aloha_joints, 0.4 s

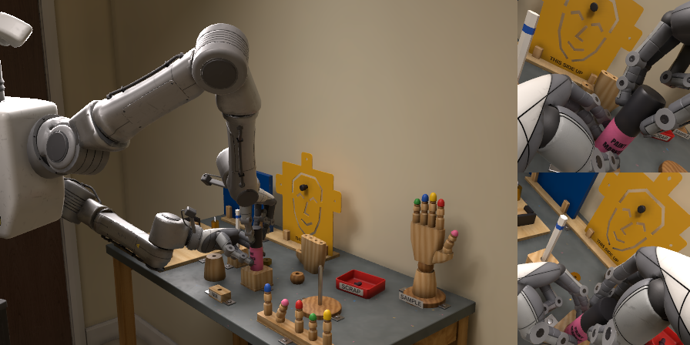R joints -17 125 -36 131 -18 -19 134, 421 -461 955, 2 2 -100, 100 -5 2, 22, tips 15 29 134, 29 66 135, 7 68 134, -11 46 60. L joints 53 -13 -91 70 -22 -44 160, 423 -453 892, -7 -90 -43, -100 8 0, 24, tips 15 -30 134, 27 -70 136, 7 -70 135, -11 -47 60. Torso joints 738. Base. Camera -908 -1233 1521, 84 48 -25, 49 -87 -2
[0.933, -0.227, -1.593, 1.230, -0.376, -0.761, 2.796, 0.23, 0.015, -0.030, 0.134, 0.027, -0.070, 0.136, 0.007, -0.070, 0.135, -0.011, -0.047, 0.060, -0.294, 2.174, -0.620, 2.279, -0.313, -0.340, 2.334, 0.21, 0.015, 0.029, 0.134, 0.029, 0.066, 0.135, 0.007, 0.068, 0.134, -0.011, 0.046, 0.060, 0.738, 0.000, 0.000, 0.000]

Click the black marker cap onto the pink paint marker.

[0.934, -0.231, -1.590, 1.224, -0.382, -0.758, 2.799, 0.09, 0.025, -0.075, 0.112, 0.022, -0.043, 0.124, 0.006, -0.048, 0.125, -0.011, -0.047, 0.060, -0.383, 2.123, -0.547, 2.262, -0.286, -0.364, 2.278, 0.06, 0.021, 0.073, 0.114, 0.022, 0.044, 0.126, 0.006, 0.048, 0.125, -0.011, 0.047, 0.060, 0.737, 0.000, 0.000, 0.000]
